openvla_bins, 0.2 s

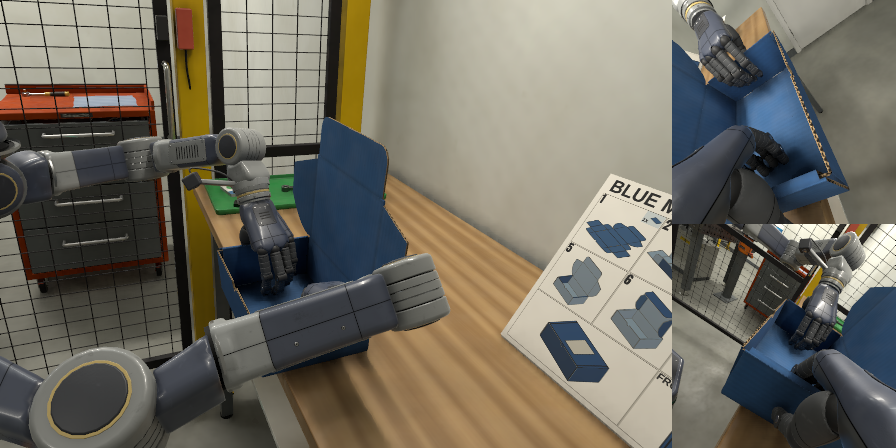R -36 172 687, -26 81 53, -41 -59 70, 5, tips 16 41 121, 21 61 124, 4 61 123, -12 61 121, -28 63 109. L -139 97 878, -11 87 48, -56 -45 69, 79, tips 14 10 123, 20 -81 124, 4 -87 124, -12 -81 122, -27 -83 109. Base. Camera 1321, 6 -91 -40

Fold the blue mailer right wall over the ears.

127 131 129 115 130 123 0 128 128 128 128 128 128 128 129 128 128 128 128 128 128 128 128 128 128 128 128 128 210 128 128 128 128 128 128 128 128 128 128 128 128 128 128 128 128 128 128
